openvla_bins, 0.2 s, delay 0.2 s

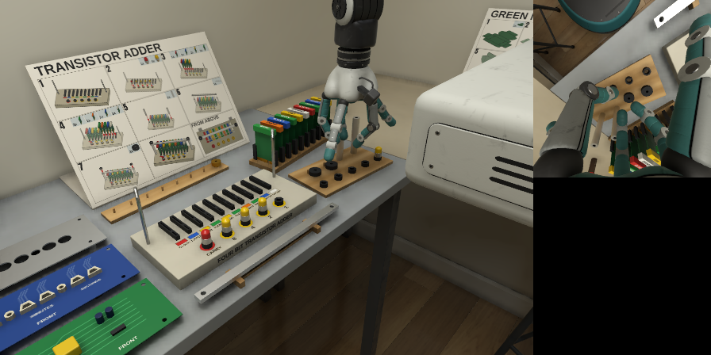R 165 -80 807, 3 87 50, -71 -33 62, 29, tips 0 -22 146, 112 -37 129, 13 18 147, -13 18 146, -109 -35 133. Base. Camera 441, -4 -86 -50

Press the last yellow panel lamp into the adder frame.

153 123 149 128 129 128 46 128 128 128 128 128 128 128 128 128 128 128 128 128 128 128 128 128 128
